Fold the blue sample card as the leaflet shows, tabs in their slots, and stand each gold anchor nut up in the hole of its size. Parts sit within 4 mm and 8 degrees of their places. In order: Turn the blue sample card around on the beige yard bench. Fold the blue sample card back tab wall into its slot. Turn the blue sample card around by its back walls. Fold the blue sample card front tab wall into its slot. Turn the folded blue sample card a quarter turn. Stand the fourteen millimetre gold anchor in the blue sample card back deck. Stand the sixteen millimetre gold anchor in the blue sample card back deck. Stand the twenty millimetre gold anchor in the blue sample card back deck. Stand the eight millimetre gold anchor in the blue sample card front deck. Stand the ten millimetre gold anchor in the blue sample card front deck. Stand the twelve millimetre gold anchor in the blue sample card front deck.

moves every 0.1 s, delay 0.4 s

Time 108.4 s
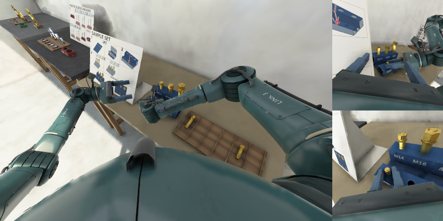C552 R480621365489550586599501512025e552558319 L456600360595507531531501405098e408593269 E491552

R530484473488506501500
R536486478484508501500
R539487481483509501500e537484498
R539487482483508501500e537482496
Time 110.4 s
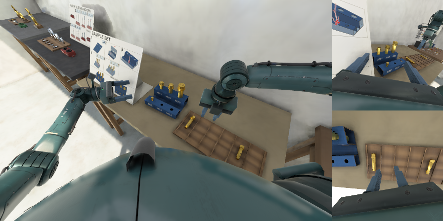C552 R548604319498600505593504462037e621541287 L456600360595507531531501405098e408593268 E491552

R543515477485508507500
R541514478485507507500
R534512481487506506500
R526508486490505504500
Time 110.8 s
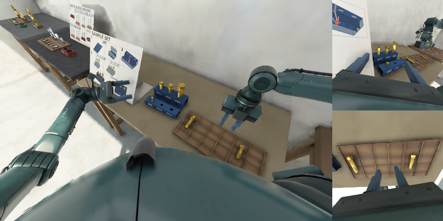C552 R566609310487598483587503451037e630541269 L456600360595507531531501405098e408593268 E491552

R514504492495503502500
R505502497
hold
hold
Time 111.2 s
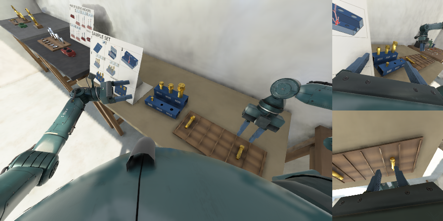C552 R581614301475591466582501442037e632540259 L456600360595507531531501405098e408593268 E491552

hold
R496511497500500500494
R492522493
R491526492500499500493
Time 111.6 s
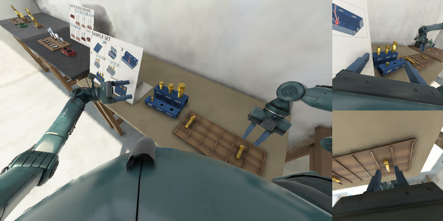C552 R584615300473589464581500441037e633540259 L456600360595507531531501405098e408593268 E491552

R492522494500498500500
R493519495500498500500
R495517496500498500500
R497510497500498500500
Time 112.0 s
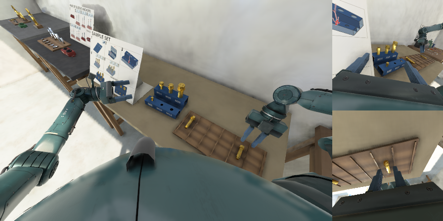C552 R582620299473589464581500441031e632540260 L456600360595507531531501405098e408593268 E491552

hold
R499503499500500500494
R499503499500500500500
R500503499500500500494
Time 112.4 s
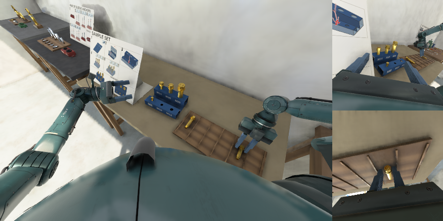C552 R579628297474589463582500443026e631542264 L456600360595507531531501405098e408593268 E491552

R500503498500500500494
hold
hold
R500503499500500500494
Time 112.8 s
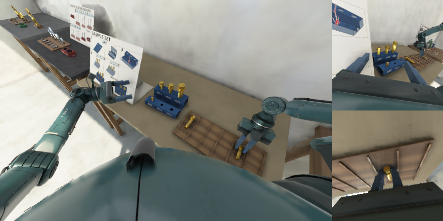C552 R579628297475589463583500444019e631542264 L456601360595507531531501405098e408593269 E491552

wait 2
R501489499503498498500
R500475501506496496500
R495463506510495493500
R488462512512494492500
R476470520514493492500
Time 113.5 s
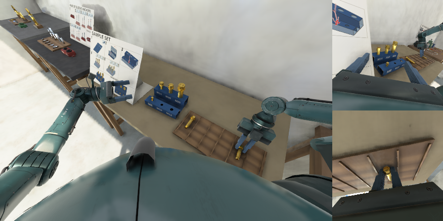C552 R579628297475590463583500444019e632542263 L456600360595507531531501405098e408593268 E491552

R466479526515493492500
R459485529516493492500e486504546
R457488531517493492500e480501552
R457489531517492492500
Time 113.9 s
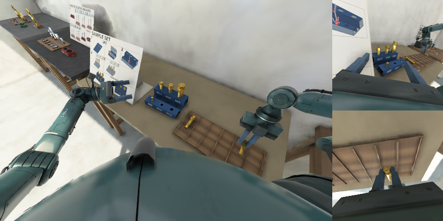C552 R577616299485595474586500449019e632540260 L456600360595507531531501405098e408593269 E491552

R457490530516492493500
R458491530517493493500
R459493530517493494500
R459494529517493494500
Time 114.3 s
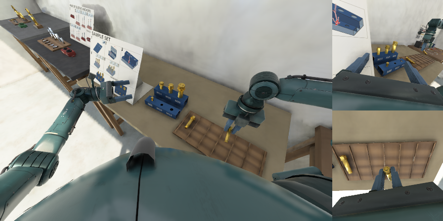C552 R562609310498600496591500458019e627541276 L456601360595507531531501405098e408593268 E491552

R460494529517493494500
R460495528518493495500e457499533
R461496528518492495500
R462497527518492495500
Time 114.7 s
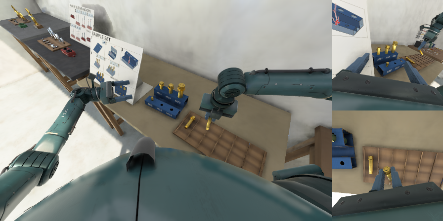C552 R544605323508598520595499468019e613542297 L456601360595507531531501405098e408593268 E491552

R463498526518493496500
R463499525518493497500
R463499525518492496500
R463499525518492496500e460503511
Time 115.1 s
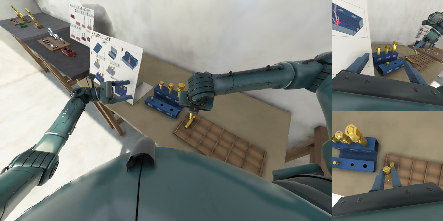C552 R527603334512588545597498478019e595543311 L456601360595507531531501405098e408593268 E491552

R464499525518493496500e462502509
R465501524517493497500e464504506
R468504521515493497500e467507503
R479511514510495498500e477508501
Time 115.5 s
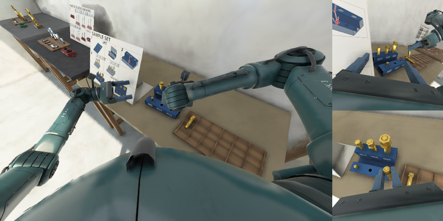C552 R510602346511571570599496489019e574545319 L456601360595507531531501405098e408593268 E491552

R490517507505497499500
R498513502502499499500
R500505501
hold
